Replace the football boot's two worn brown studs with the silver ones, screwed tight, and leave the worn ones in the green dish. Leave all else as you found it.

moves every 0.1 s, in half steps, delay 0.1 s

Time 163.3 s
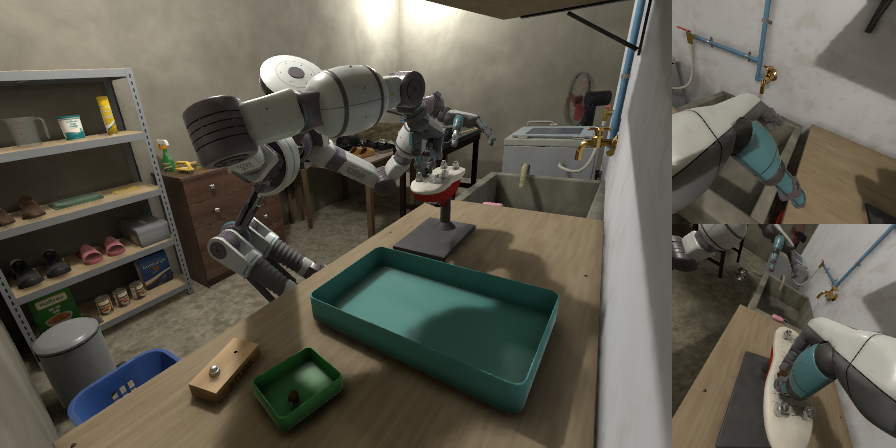C522 R560564493500600499575501566003t523541653i524574655m509556578e445519419 L630563591501568427400503502119t521513652i530370654m506370654e552620678

R505500499502432501500t499504499i500497499
R504500500502460501500t500499500i500499500
R504498500501496503500i500501500
R503498499501530503500t500499500i500501500
R500500500502558501500i500502500e460504493
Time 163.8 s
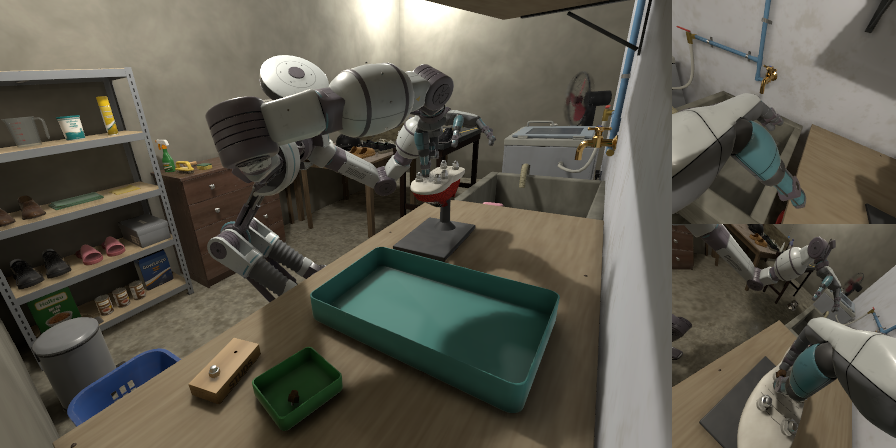C522 R561564493500600500539500592005t523540654i524574655m509556578e454520420 L630563591501568427400503502119t521513652i530370654m506370654e552620678

R498500499500574500500t500499500
R497498498500580500500t500496500i500504500
R499498502501580498500i499503500
R499498502501580498500i499503500m500500502
R499500502501580498500t499500500e485470510
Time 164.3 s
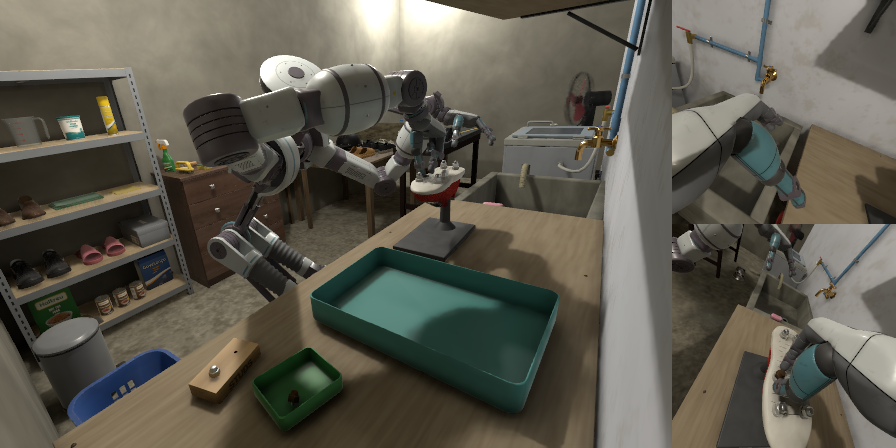C522 R561564493499600500585501553011t523536654i524578655m509556578e444517420 L630563591501568426400503502119t521513652i530370654m506370654e552621678

R500500500499582497500m500499508
R498500499498582499500m500499505
R499498502500584500500m500499509e528436531
R499500502500588500500m500500507
R499502502498594499500m500500506
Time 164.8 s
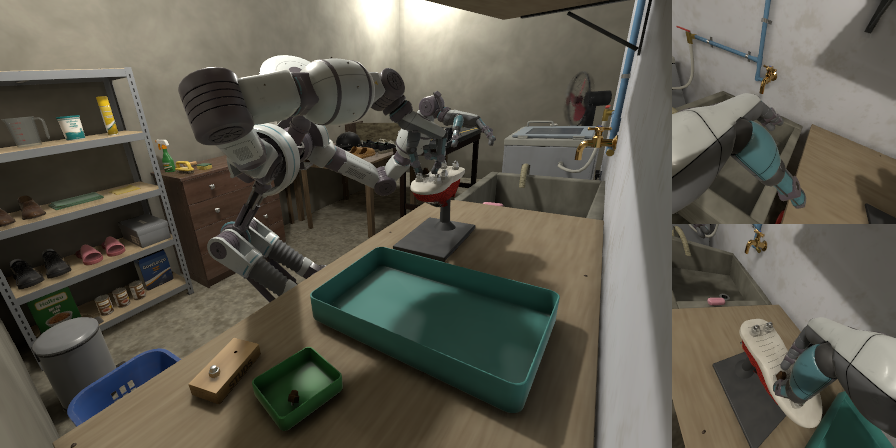C522 R561564493500600501599501483011t522536654i523580655m509554586e444506424 L630563591501568427400503502119t521513652i530370654m506370654e552621678

R500500500497600501500e578402569
R501500503499606502500m500500502
R501500503499612502500
R501502503498616503500e602420599
R501502503498616503500
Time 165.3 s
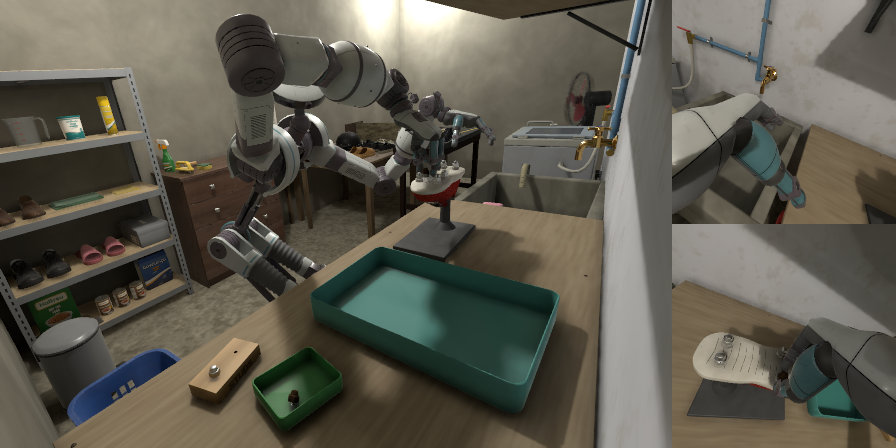C522 R560564493501600502548501412011t522536654i523580655m509554592e462483441 L630563591501568427400503502119t521513652i530370654m506370654e552620678

R501502503498616503500t499502500i500499500
R500500500498592503500t500505500i501496500e570476562
R499500502498554503500t500506500i501494500
R498502499499522502500t500506500i501494500e521504508
Rt500503499i500497499
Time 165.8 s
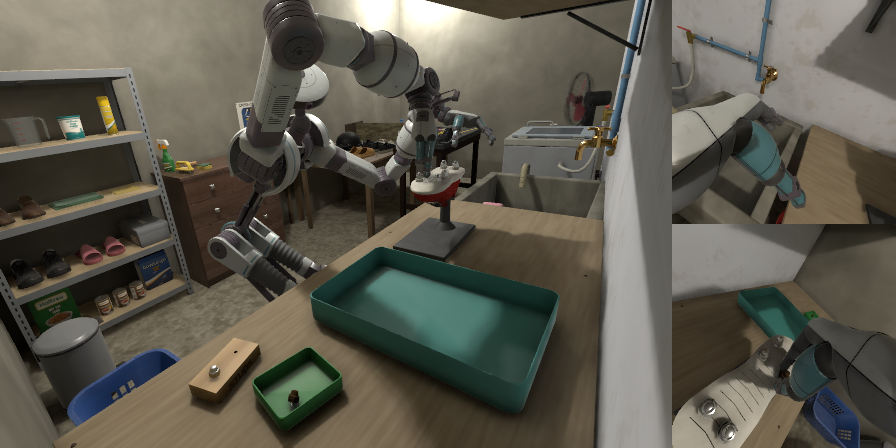C522 R560564493501600500467501406005t522540654i524577655m509554593e480474458 L630563591501568427400503502119t521513652i530370654m506370654e552621678

Rt500505498i500495498m500500497
Rt501507497i501494497m500499496
hold
Rt500508498i501492498m500500496
Rm500500496
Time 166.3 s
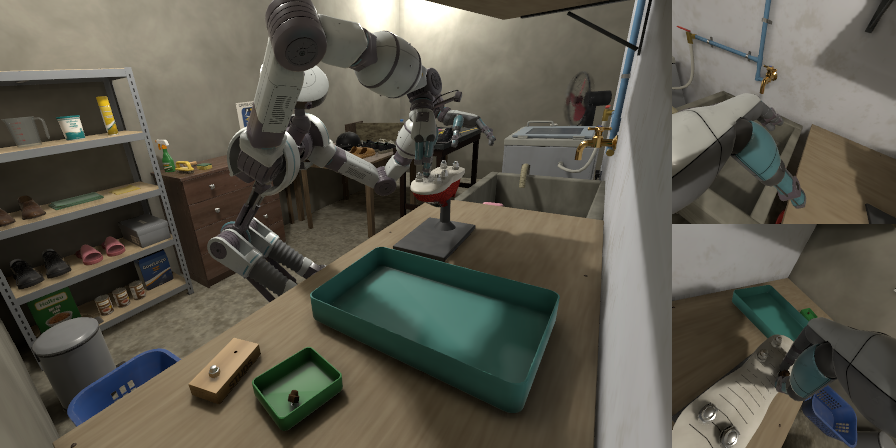C522 R560564493501600500465500406002t522542653i524575654m509554589e481475458 L630563591501568427400503502119t521513652i530370654m506370654e552620678

Rm500500496
Rm500500496
R497498501
Rm500500496
hold
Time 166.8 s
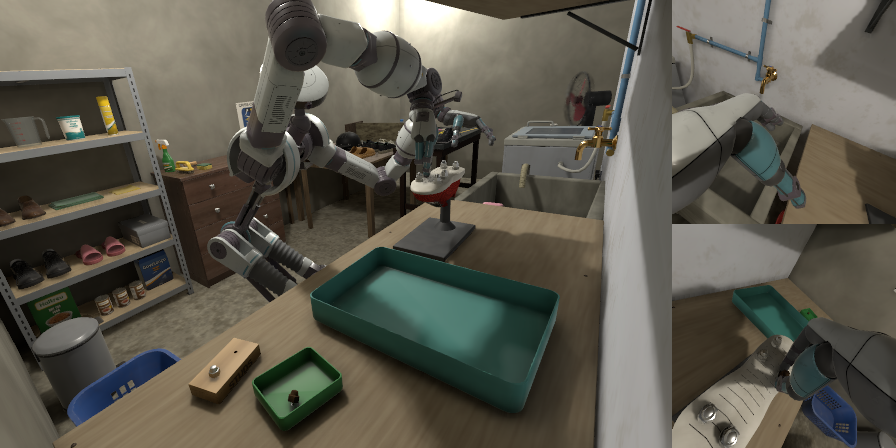C522 R560564493501600500465500406002t522542653i524575655m509554583e481474458 L630563591501568427400503502119t521513652i530370654m506370654e552620678

Rm500501497
hold
R500498500500494500500
R498498499500474500500
R498498499500450500500
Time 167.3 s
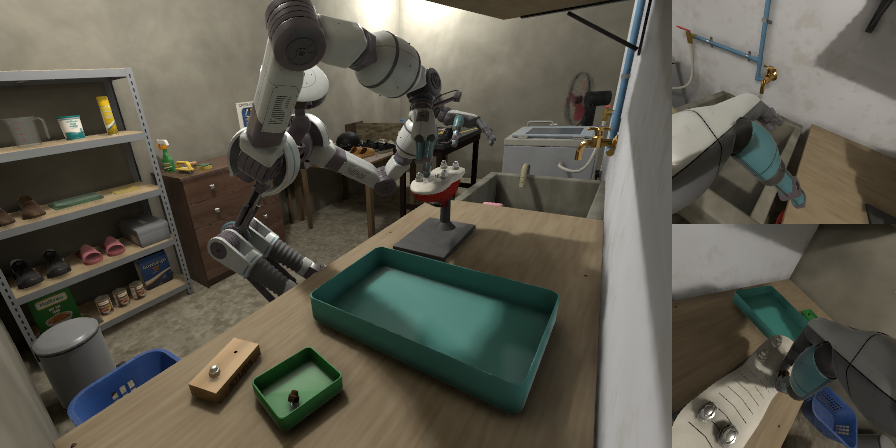C522 R560564493500600500472500404002t522542653i524575655m509555580e480475457 L630563591501568426400503502119t521513652i530370654m506370654e552620678

R498498499500420500500e445524447
R499498497500396500500
R499498497500386500500
R499496497499384497500e402578403
R499496497499388497500
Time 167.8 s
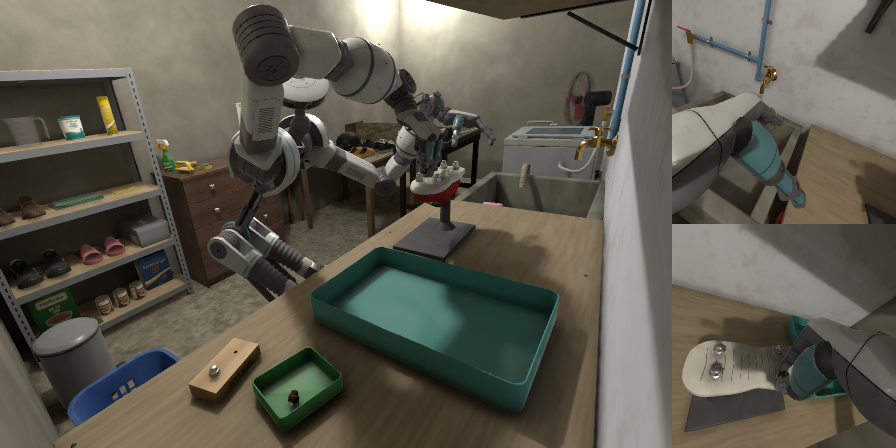C522 R560564493499600500555500416003t523542653i524574655m509555579e462485440 L630563591501568426400503502119t521513652i530370654m506370654e552621678

R499498495501392498500
R500496496501400498500
R501496494502406497500e431598439
R503498495502412497500
R503498495504416498500
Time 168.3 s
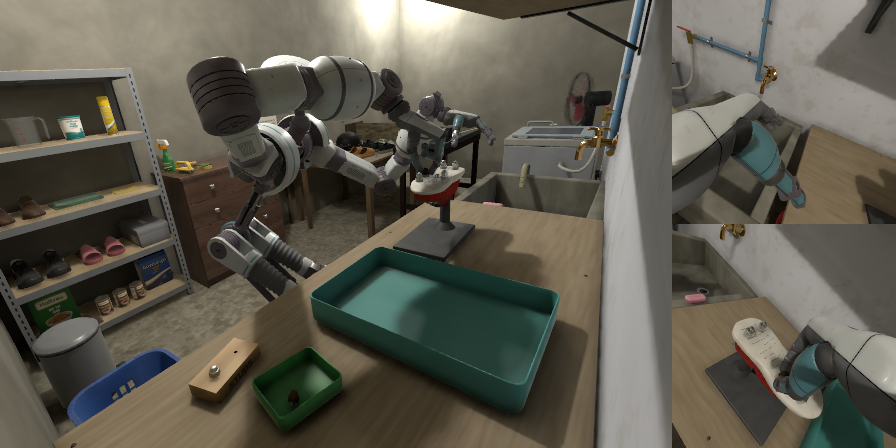C522 R560564493499600499598501481003t524541654i524573654m509555579e447503426 L630563591501568426400503502119t521513652i530370654m506370654e552621678

R503496495503418499500
R506496494503420499500t497509497m500501499e492550482
R506498494501422498500e508544486
R506498494503422499500
R505498496502418501500
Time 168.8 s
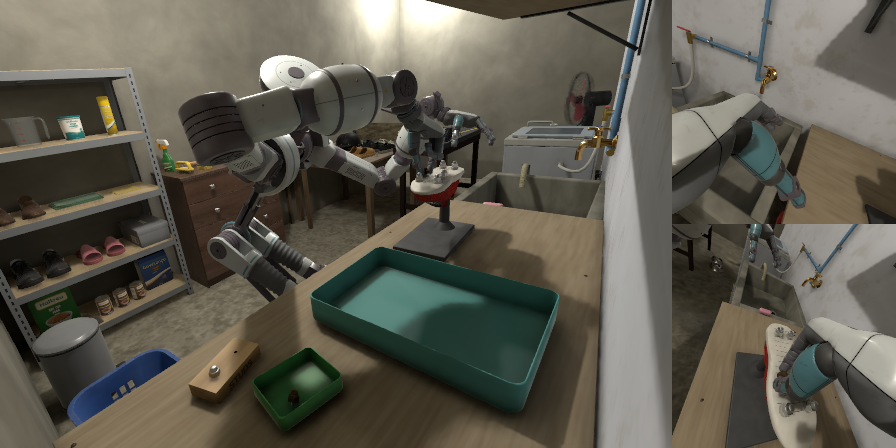C522 R560564493500600499586500550004t524540653i524573654m509556579e442517420 L630563591501568427400503502119t521513652i530370654m506370654e552621678

R505500499502416501500
R507500500500416500500t497508498i501495499
R505498499502438501500t499503499i501498499
R504500500502466501500t500499500i500500499
R504500500502504501500i499501500
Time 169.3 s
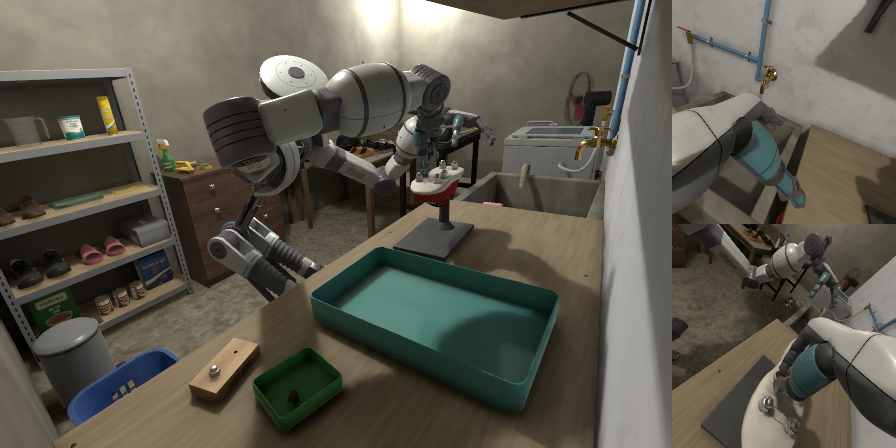C522 R560563493500600500539500592004t524541653i524574654m509556579e453520420 L630563591501568427400503502119t521513652i530370654m506370654e552620678

R503500499499536502500t500499500
R498498499500562500500i500501501e457502494
R498498499500574500500t500498500i500502500
R498498499501580498500t501497500i500503500
R499498502501582498500
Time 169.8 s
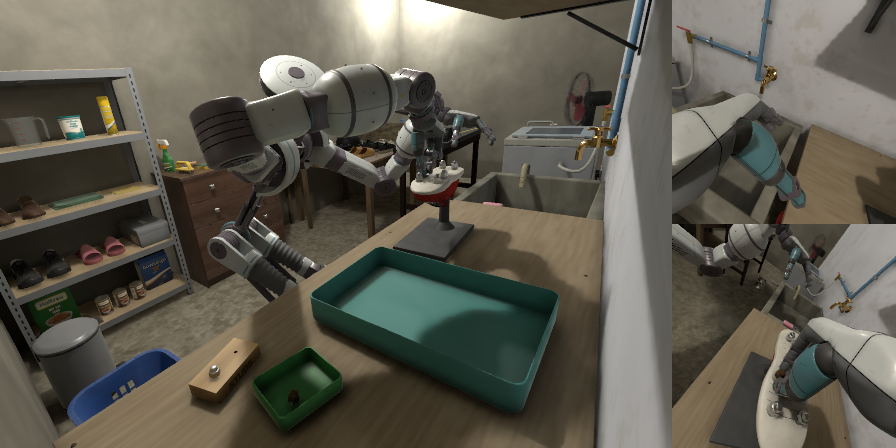C522 R561564493499600500573501568008t523538654i524576655m509556579e447519419 L630563591501568426400503502119t521513652i530370654m506370654e552621678

R499498502501580498500
R499500502501580498500e488470509
R500500500499582497500t500501500
R498500499498582499500t499501500m500500502
R499500502498584499500i499501500
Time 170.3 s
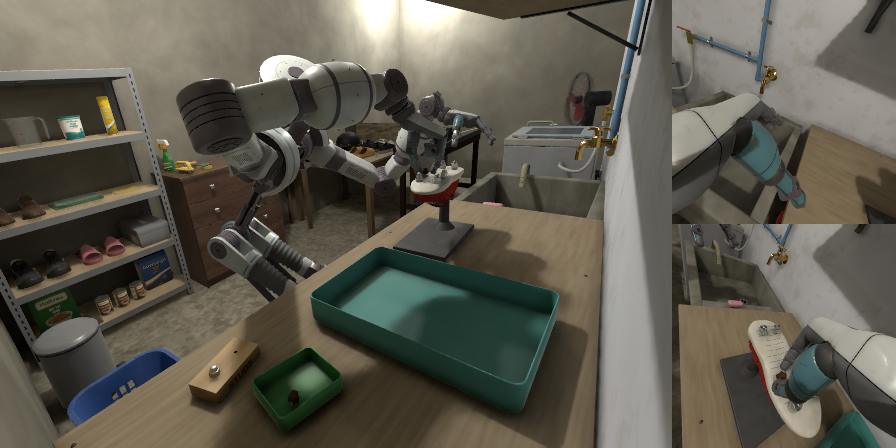C522 R560564493500600501600501495011t524536654i524578655m509556579e443509423 L630563590501568427400503502119t521513652i530370654m506370654e552620678

R499500502500590500500m500500502e548422544
R501500503500596500500t499501500m500500502
R502500501499602502500m500500502
R502500501497606501500m500500502e591400586
R501500503497612501500m500500503
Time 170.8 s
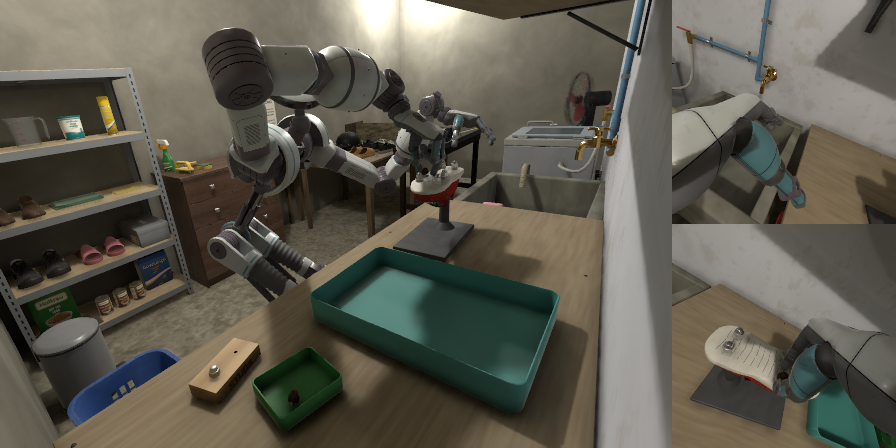C522 R560564493500600502569501427011t523536654i523579655m509556582e454492434 L630563590501568427400503502119t521513652i530370654m506370654e552621678

R499502502498614503500
R499502502498616503500m500500503e599442593
R499502502498614503500t499502499i500499500m500499509
R501500503498584503500t499506499i501496500e565482555
R501500503498546503500t499506500i501495500
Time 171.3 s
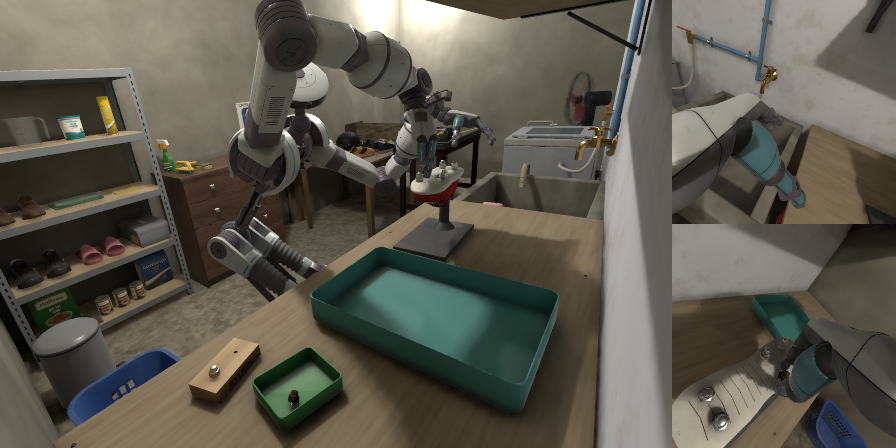C522 R560564493502600501477501403009t522538653i523579655m509555589e476475455 L630563591501568427400503502119t521513652i530370654m506370654e552620678

R498500499499518502500i500498500
Rt500499500
Rt500502499i500496499m500500499
Rt500506498i501493498m500499496
Rt500505498
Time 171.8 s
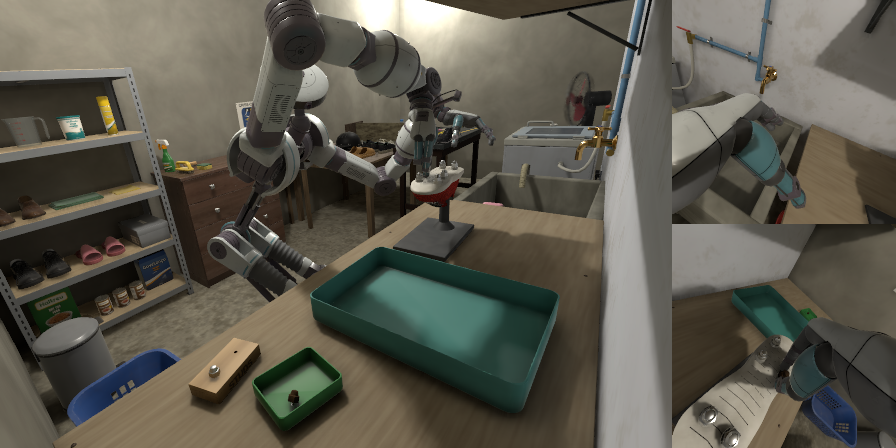C522 R560563493501600500465500406003t522542653i524576655m509554591e481474459 L630563591501568427400503502119t521513652i530370654m506370654e552620678

Rt500506498i501492498m500500496
R500500500500498500500m500500496
R500500500500482500500m500500496e492508486
R500500500500458500500m500500496
R501500498500426500500t501506499i501492498m500500496
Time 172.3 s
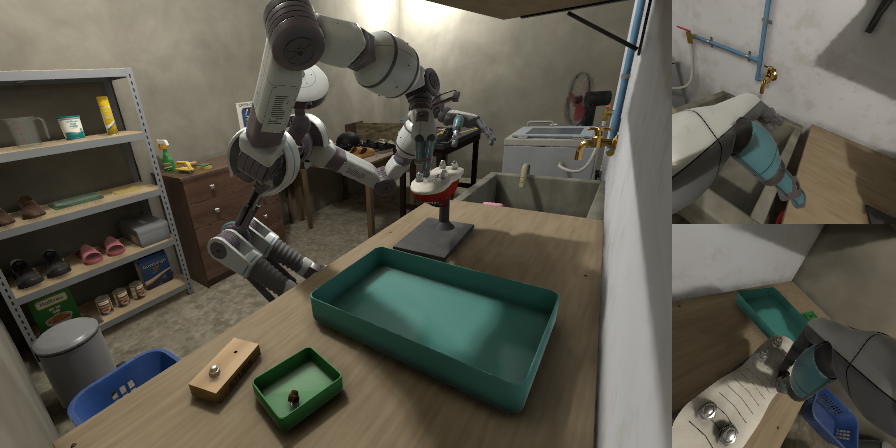C522 R560564493500600500478500402002t521542653i524575655m509554585e479475456 L630563591501568426400503502119t521513652i530370654m506370654e552620678

R501498498500402500500m500500496e428532433
R499498497500388500500t501507498m500500496
R498500496501386498500t500508498
R498498496501388498500m500501498e402590403
R499498495501392498500t498508498
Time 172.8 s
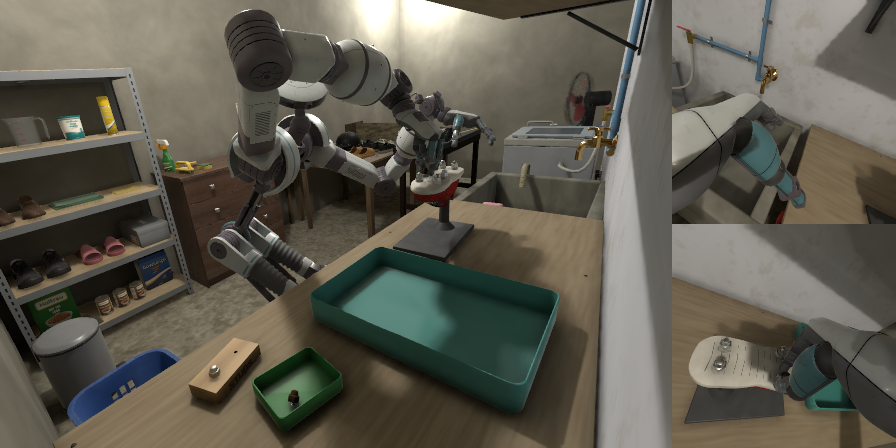C522 R560564493499600500566501425001t524542653i524571654m509555580e459488437 L630563591501568426400503502119t521513652i530370654m506370654e552621678

R500500493501398498500m500501499
R501498494502404497500
R501498494502410497500
R502498492501416498500e459580460
R505498491503420499500
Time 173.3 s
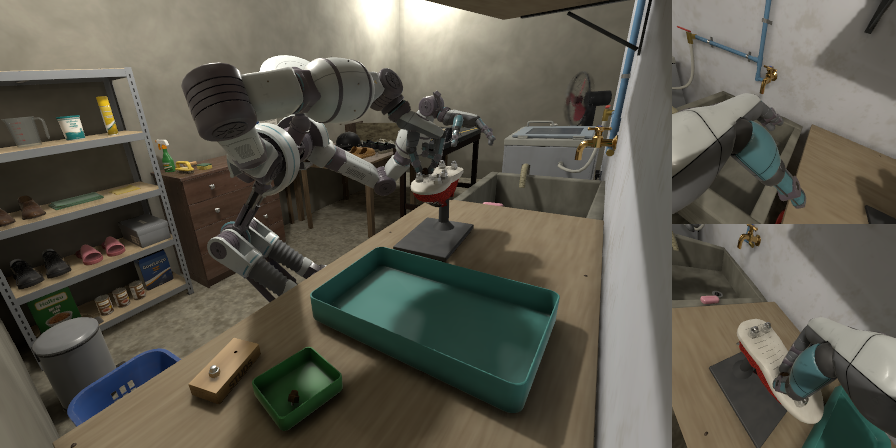C522 R560564494500600499600500492002t525541654i524571654m509556579e445506424 L630563591501568426400503502119t521513652i530370654m506370654e552621678

R505500491503420499500
R505500491503420499500t495509497
R507500492502420501500
R510500492502420501500
R510500492502418501500t496509497i501495498e545520498
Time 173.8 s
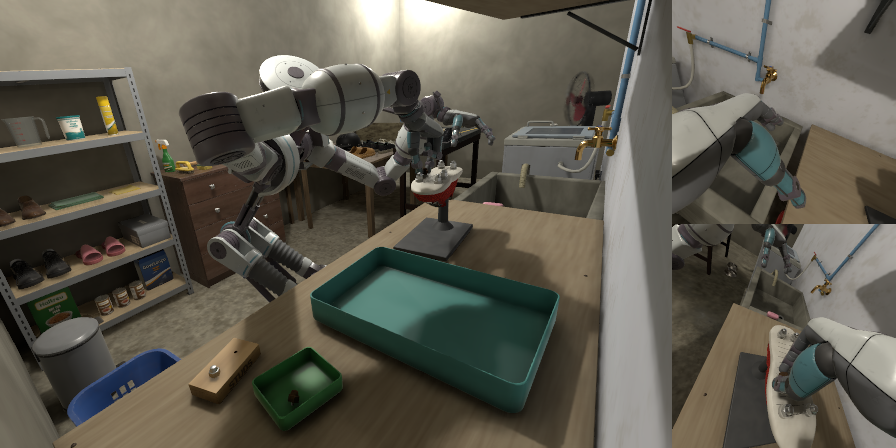C522 R559564494500600499576501565003t526540654i524571654m509556579e444518420 L630563591501568426400503502119t521513652i530370654m506370654e552620678

R510500492502416501500e559518502
R511500493502430501500t497505499i500497499e557508506
R512500495502456501500t499499500i500499500
R512500495502494501500t497499500i499500500
R507500495501528503500t497499500
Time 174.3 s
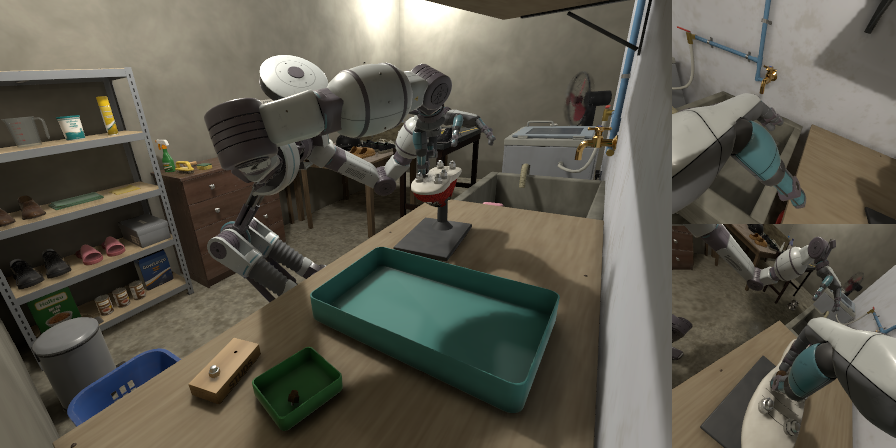C522 R560563493500600500537500593005t529539654i524573654m509556579e454521420 L630563591501568427400503502119t521513652i530370654m506370654e552620678

R501500498499556502500t498500500i500501500
R497498501500572500500t499499500
R496498502501580498500t499497500i499504500
R497498501501580498500t500497500e458486501
R500498500501580498500t500497499
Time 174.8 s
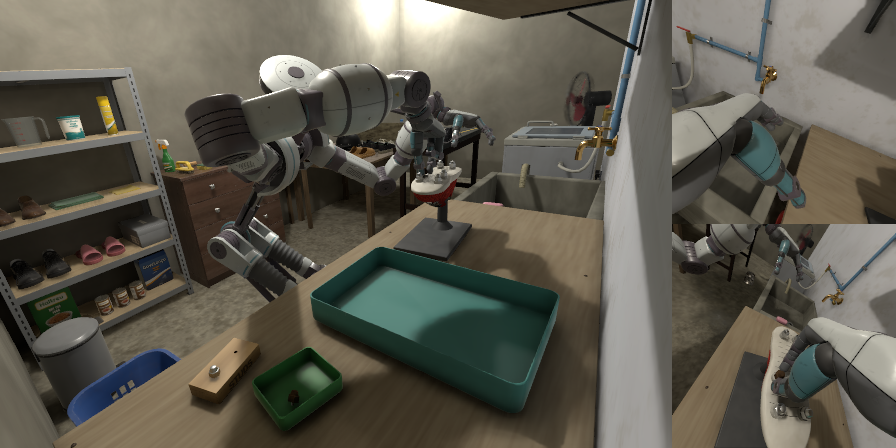C522 R561564493499600500580501560010t526535654i524575654m509556579e445518420 L630563591501568426400503502119t521513652i530370654m506370654e552620678

R500500500501580498500
R499500502499580497500t501500499e498460515
R499500502498582499500
R499500502500584500500t500502500m500500502
R499500502500588500500t498502500i500502500e543424541
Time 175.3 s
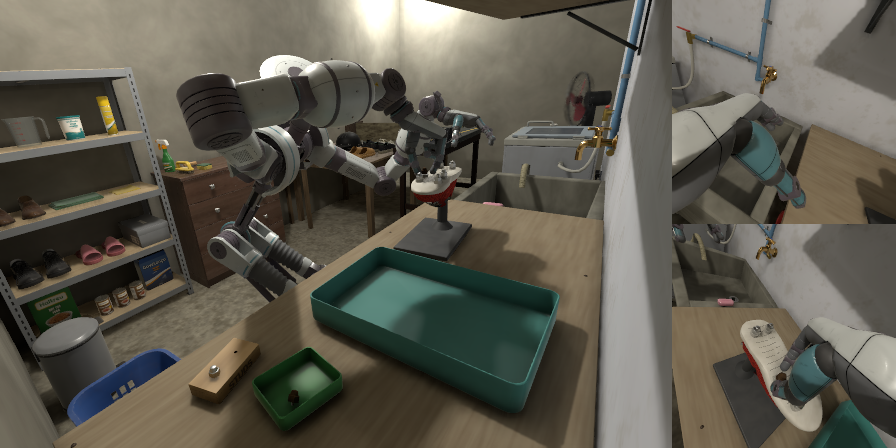C522 R560563492500600501600500492012t526533653i524577654m509556579e442510422 L630563591501568427400503502119t521513652i530370654m506370654e552620678

R499500502497594501500t497502500m500500502
R501500503497600501500t497502500m500500502
R501500503497606501500t498502500m500500502e589400582
R501500503499610502500m500500503
R500502500499614502500
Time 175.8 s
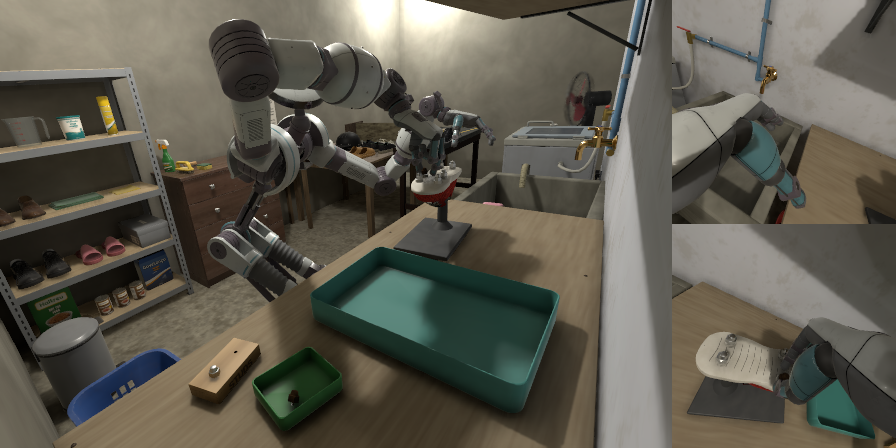C522 R560563493501600502558501419011t523536653i524579654m509555582e457488437 L630563591501568427400503502119t521513652i530370654m506370654e552620678

R500502500498616503500t499500500i499501500m500497506e599436595
R499502502498618503500m500498506
R501500503498596503500t499503500i500498500m499500508e575474565
R501500503498556503500t499504500i500497500
R498502499498524503500i500496500
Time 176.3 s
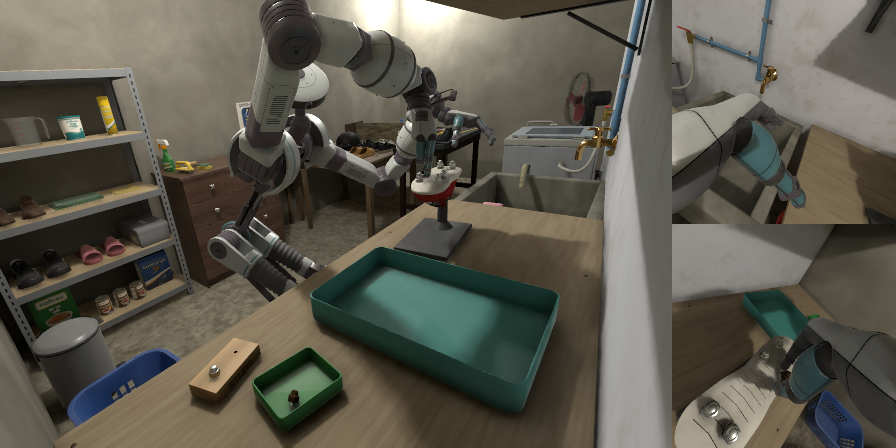C522 R560563493501600500470501404008t522537653i523578655m509554591e478474457 L630563591501568427400503502119t521513652i530370654m506370654e552620678

Rt500504500i501496500e510504503
Rt500504500i500502500
Rt500499500i500499500
Rt500502499i500496499m500500498
R499500502m500499496
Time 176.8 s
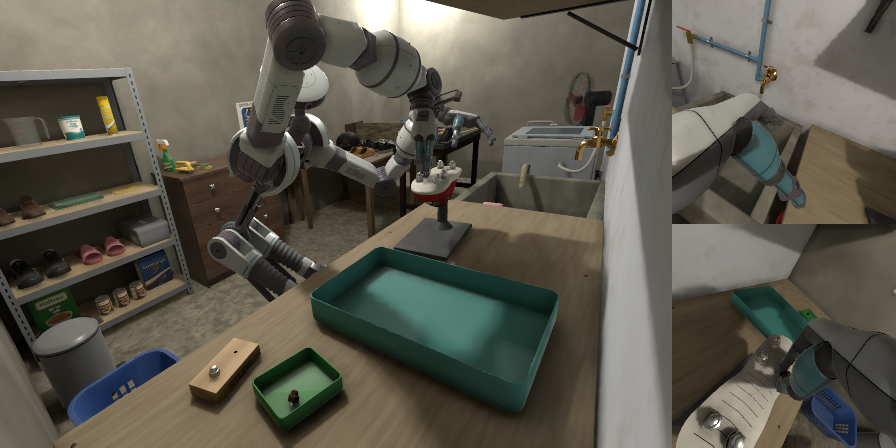C522 R560563493500600499465500406004t521541653i524576655m508555593e481474459 L630563591501568427400503502119t521513652i530370654m506370654e552621678

Rt501504499i501495499
R499500502502496501500t500504499i501494498m500500496
R500500500500478500500t500505499m501500496
R500500500500452500500i501494498m501500496
R498498499500420500500t500505499m500500496e445522447
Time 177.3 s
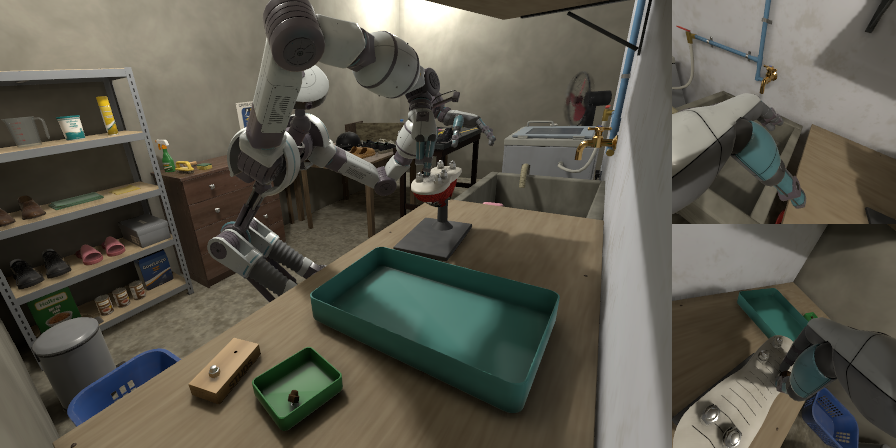C522 R560564493500600500475500403000t522543652i524573654m509554587e480475458 L630563591501568427400503502119t521513652i530370654m506370654e552621678

R498498496501398498500m500500496
R498498496501386498500m500500496
R498498496501384498500t499506498m500500496e402578403
R499498495499388497500t498506498i500498500m500501497
R500498493499392497500t498507498m500501498
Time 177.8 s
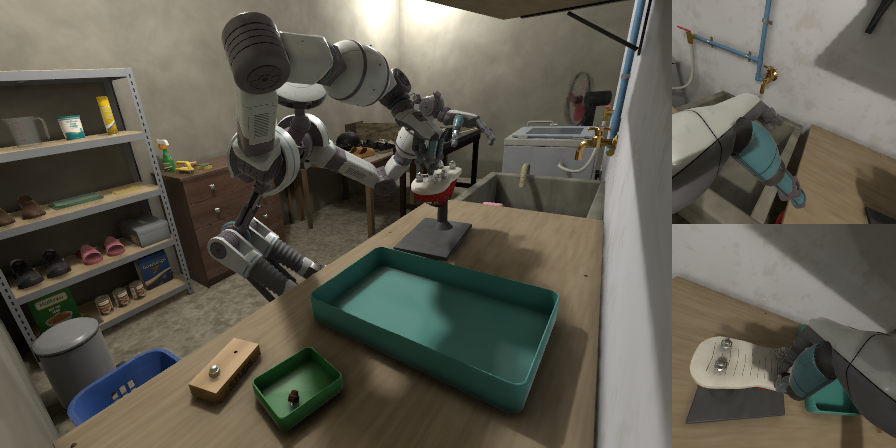C522 R560564493499600500562501421000t524542653i525571653m509554580e462485440 L630563591501568426400503502119t521513652i530370654m506370654e552621678

R501498494501398498500t497507498m500501499
R502498492502406497500m500501499e431598439
R502498492502412497500e446592450
R503500490501416498500e459576462
R507500492501418498500e476560474
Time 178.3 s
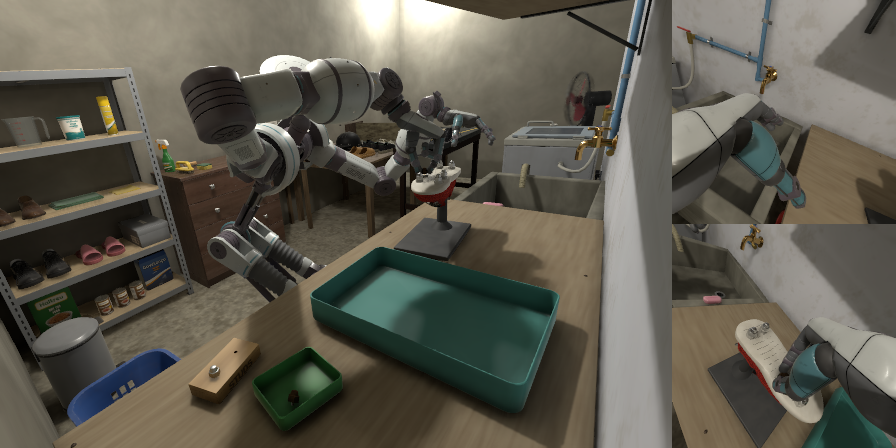C522 R560563493499600499600501494003t525540654i525570654m509556578e444507424 L630563591501568426400503502119t521513652i530370654m506370654e552620678

R507500492503420499500t495509497e491550481
R508500491503420499500e504542486
R510500492503420499500t494510497e518528492
R510500492500418500500t496509498i500497499e534520497
R509500496500416500500e548514500
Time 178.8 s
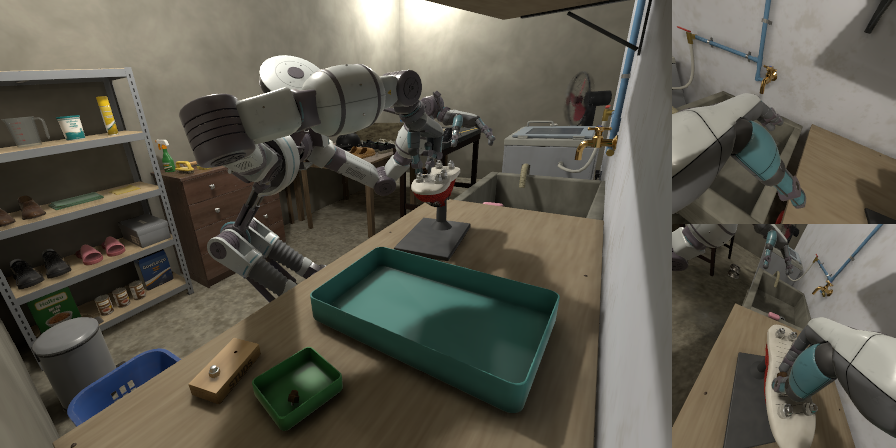C522 R560563493500600499574501567004t524539653i524572654m509556578e445519419 L630563590501568427400503502119t521513652i530370654m506370654e552620678

R509502501502416501500t499508498
R506500501502434501500t499503499i500498499
R504500500502462501500t500499500i501500500
R504500500502500501500i500501500
R503500499500534500500t500499500i500501500
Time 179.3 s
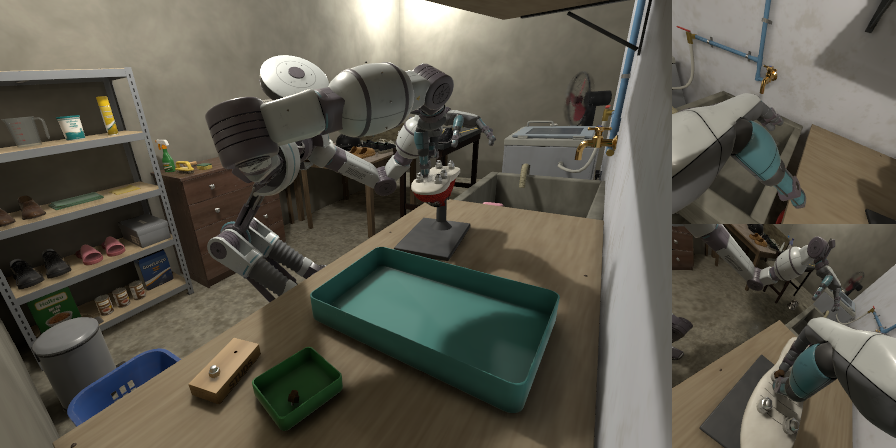C522 R561563493500600500539500592006t524538654i525572654m509556578e454520420 L630563591501568427400503502119t521513652i530370654m506370654e552620678

R499500497500560500500i500502500
R498500499500574500500t500499499i500503500
R497498501501580498500t500497499e453492498
R499498502501580498500i499502500
R500498500501580498500
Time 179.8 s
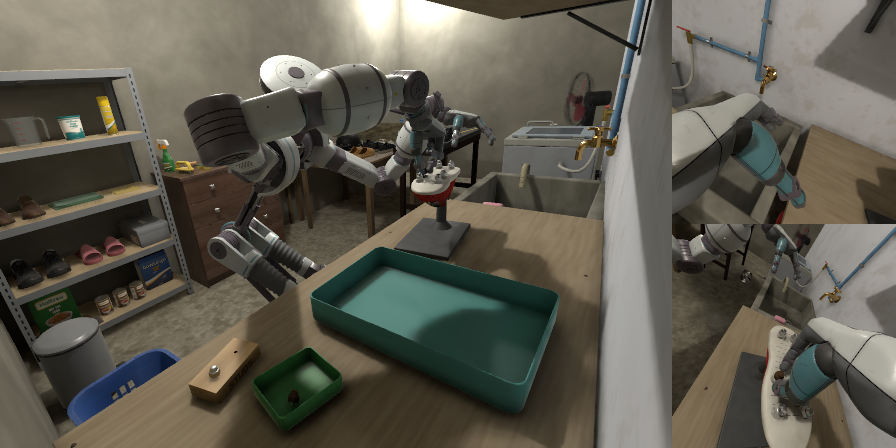C522 R561564492499600500586501551012t523534653i524575654m509556578e443518420 L630563591501568426400503502119t521513652i530370654m506370654e552621678

R500498500499580497500
R499498502499582497500t501501500e500458516
R499500502498582499500
R499500502500584500500t501502500
R500500500500590500500e545422542
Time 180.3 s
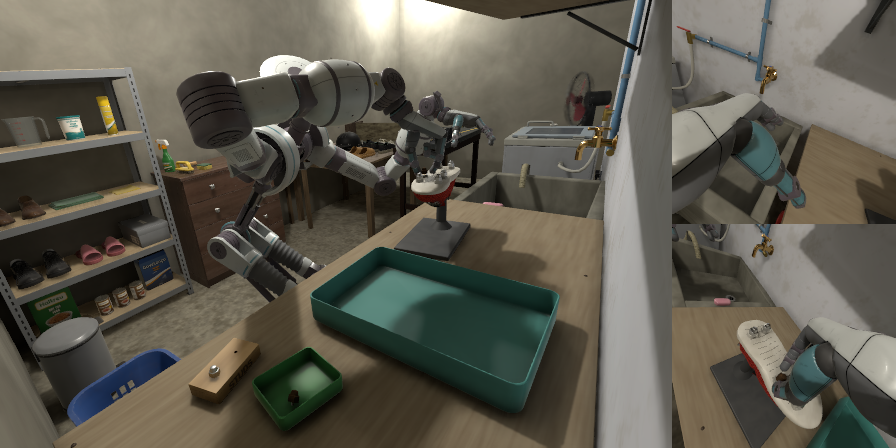C522 R560563492500600501599501489013t523533653i524576654m509556578e442509423 L630563591501568427400503502119t521513652i530370654m506370654e552620678

R499500502498594499500t501503500
R501500503497600501500
R501500503497606501500e591400586
R501500503499612502500t499500500i500501500m500500502
R502502501499614502500i500502500m500499506
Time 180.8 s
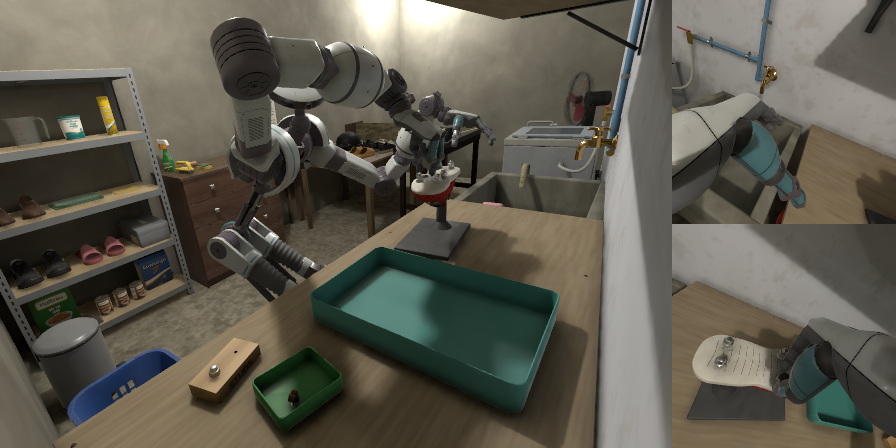C522 R560563493501600502546501411010t524536653i524576654m509556579e462483442 L630563591501568427400503502119t521513652i530370654m506370654e552621678

R502500501498616503500t498500500i500503501m500499504e599438595
R499502502498616503500t498500500m500499512
R499500502498588503500t498504500i500498501e570478559
R500500500498550503500t499505500i500496500
Rt499505500i500495500
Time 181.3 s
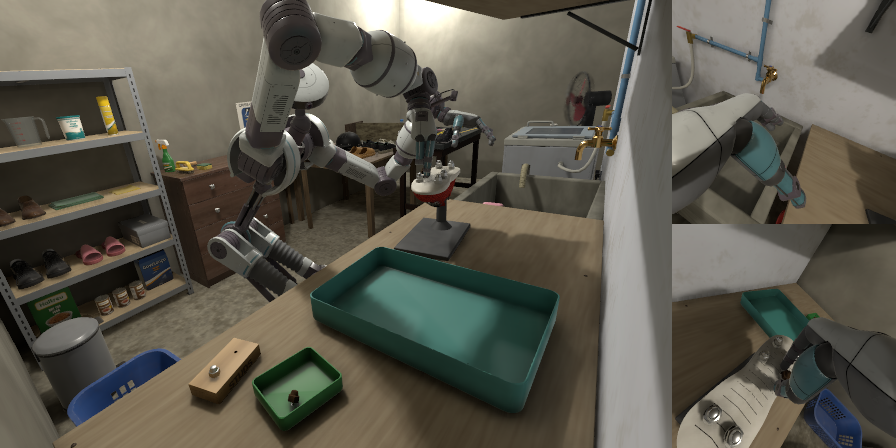C522 R560563493501600500467501406007t522538653i524577655m509554592e480474458 L630563591501568427400503502119t521513652i530370654m506370654e552620678

R498500499499506502500t500505500i500499500
Rt500501500i500498500
Rt501503499i501495499m500500498
Rm500499496
Rt500501499i501496498
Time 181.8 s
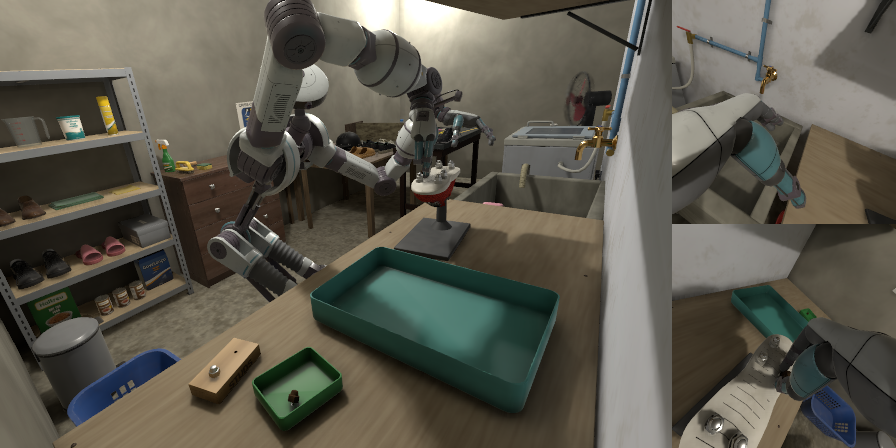C522 R560563492500600500464500407002t522543653i524575655m509554591e481473459 L630563591501568427400503502119t521513652i530370654m506370654e552620678

R499500502500498500500t500502499i501495498m500500496
R499500502500482500500m500500496e490508485
R499498502500460500500t500503499i500495499m500500496
R498498499500430500500t500504499i500494498m500500496
R498498499500406500500t500504499i500494498m500500496e432532435
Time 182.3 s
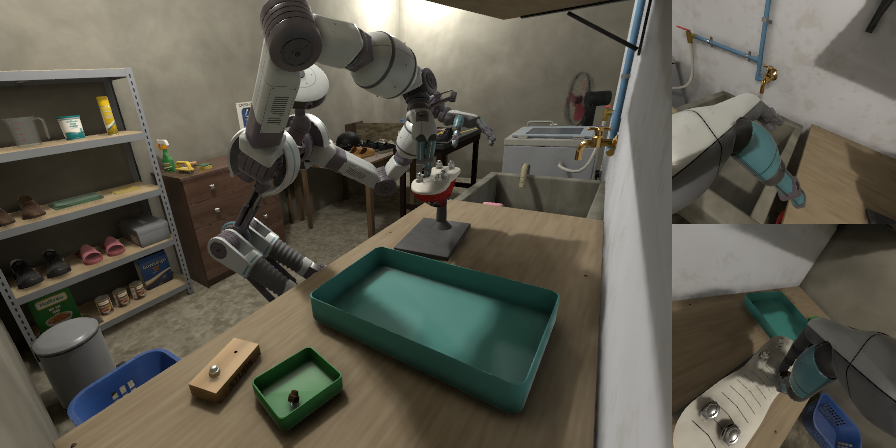C522 R560564493500600500483500402000t522543652i524574654m509554585e479475457 L630563591501568426400503502119t521513652i530370654m506370654e552621678

R497498498501392498500t500505499i501495499m500500496
R498498496501388498500
R498498496499388497500m500501497e401584405
R498498496499390497500t497506498i500498499
R499498495501394498500t497506498
